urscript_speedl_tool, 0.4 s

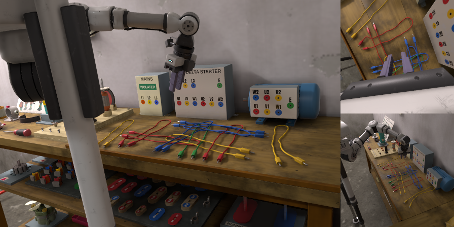R 0 173 992, -29 93 25, 67 0 75, 23. Base. Camera 343, -3 26 96, 99 11 0

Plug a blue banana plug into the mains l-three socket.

speedl(in_tool([-0.004, 0.132, 0.198, 0.00, 0.22, 0.01]), a=5)
rq_move(202)
set_base([0.000, 0.000, 0.000])
